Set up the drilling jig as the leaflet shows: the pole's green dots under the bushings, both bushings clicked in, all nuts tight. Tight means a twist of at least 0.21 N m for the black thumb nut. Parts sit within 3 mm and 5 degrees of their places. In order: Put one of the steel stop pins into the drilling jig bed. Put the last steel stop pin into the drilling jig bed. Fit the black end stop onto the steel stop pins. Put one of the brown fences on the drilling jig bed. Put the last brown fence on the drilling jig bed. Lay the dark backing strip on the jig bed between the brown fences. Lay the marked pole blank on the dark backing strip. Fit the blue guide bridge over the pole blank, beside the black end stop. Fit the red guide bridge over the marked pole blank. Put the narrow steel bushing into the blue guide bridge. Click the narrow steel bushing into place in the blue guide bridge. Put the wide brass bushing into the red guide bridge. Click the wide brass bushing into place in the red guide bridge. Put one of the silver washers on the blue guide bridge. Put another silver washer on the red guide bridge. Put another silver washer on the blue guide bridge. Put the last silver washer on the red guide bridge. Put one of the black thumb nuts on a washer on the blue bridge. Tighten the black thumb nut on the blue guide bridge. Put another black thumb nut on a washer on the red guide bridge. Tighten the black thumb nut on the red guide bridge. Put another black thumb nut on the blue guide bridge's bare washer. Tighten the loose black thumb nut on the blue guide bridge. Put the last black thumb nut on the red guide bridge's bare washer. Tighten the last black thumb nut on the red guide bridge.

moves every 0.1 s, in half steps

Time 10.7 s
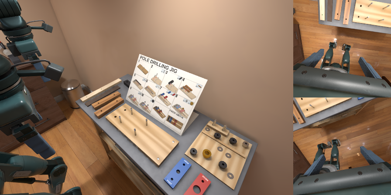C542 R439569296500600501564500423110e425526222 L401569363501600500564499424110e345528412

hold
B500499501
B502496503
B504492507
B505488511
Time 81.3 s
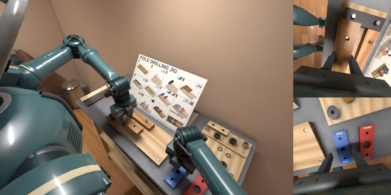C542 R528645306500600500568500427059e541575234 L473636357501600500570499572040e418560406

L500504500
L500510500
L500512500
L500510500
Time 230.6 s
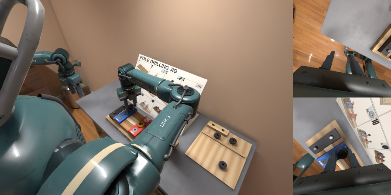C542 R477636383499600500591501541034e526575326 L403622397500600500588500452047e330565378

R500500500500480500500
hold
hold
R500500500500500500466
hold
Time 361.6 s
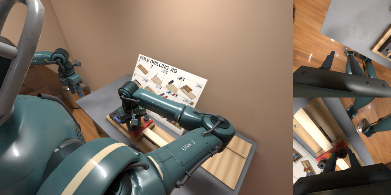C542 R483635349501600501409501459035e544585306 L403622397500600500588500452047e330565378

R500500500498392500500
R500500500500392500500
R500500500500392500500
R500500500500394500500
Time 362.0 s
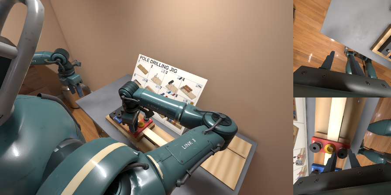C542 R483636349500600501468501405035e544582306 L403622397500600500588500452047e330565378

R500500500498394500500e501482504
R500500500498392498500
R500500500500392498500
R500500500500392500500
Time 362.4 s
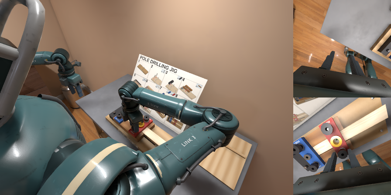C542 R483636349501600501557500418035e544579307 L403622397500600500588500452047e330565378

R500500500498394500500
R500500500498392500500
R500500500500392500500
R500500500500392500500
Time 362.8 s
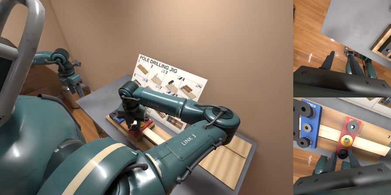C542 R483636349500600500597500476035e544577307 L403622397500600500588500452047e330565378

R500500500500394500500
R500500500500392498500
R500500500500400498500
R500500500500438500500
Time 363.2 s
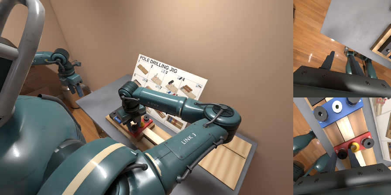C542 R483635349501600501579499561035e544575307 L403622397500600500588500452047e330565378

hold
hold
hold
R500500500500500500465
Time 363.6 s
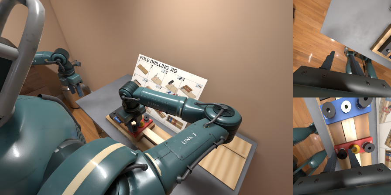C542 R483636349500600501573499568035e545575307 L403622397500600500588500452047e330565378

hold
hold
hold
R500500500500524500500e500496500
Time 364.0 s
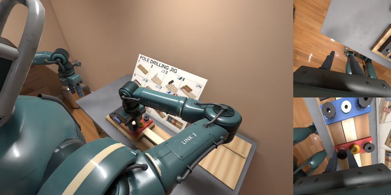C542 R483636349500600501573499568028e545575307 L403622397500600500588500452047e330565378

R500500500500568500500
R500500500500598500500
R500500500500606500500
R498500500500608502500
